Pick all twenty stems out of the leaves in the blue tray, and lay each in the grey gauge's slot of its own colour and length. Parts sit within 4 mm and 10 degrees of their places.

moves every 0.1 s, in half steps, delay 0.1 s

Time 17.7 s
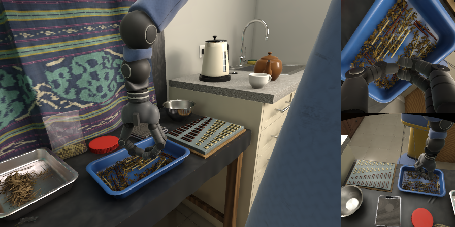C520 R480583384499600500600501494000t500490659i515509660m485509660e549420421

R604490562500446497500e589470529
R603496560501446498500e587478528
R604504562501446498500e585484528
R601508559500448497500e586496532
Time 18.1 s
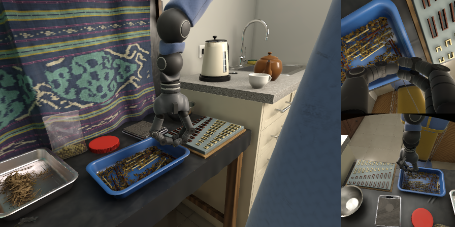C520 R499581395499600500596501528000t500490659i515509661m485509661e569413427

R592512555500452497500e597524551
R580512547501458498500e593532550
R560510537501468498500e576532542
R541504522501478498500e561536535
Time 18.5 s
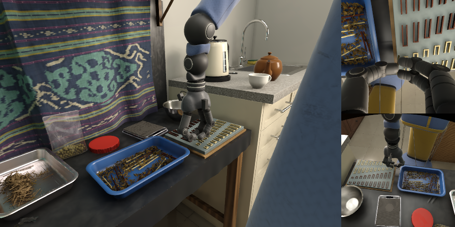C520 R522584409499600500578501563000t500490659i515509661m485509661e589416436

R519502508501488498500e536532526
Re511516511
R498498499
hold
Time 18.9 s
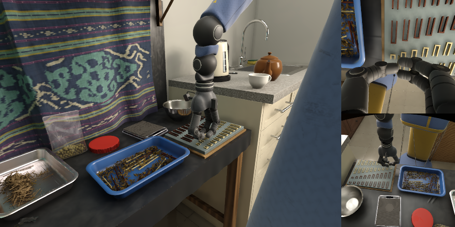C520 R528585412500600500570500571000t500490659i515509661m485509661e598420441

hold
hold
hold
hold
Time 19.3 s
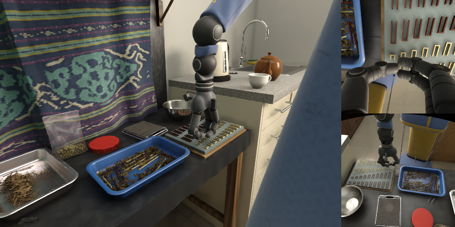C520 R528585413500600500570500571000t500490659i515509661m485509661e598420441

hold
hold
hold
hold
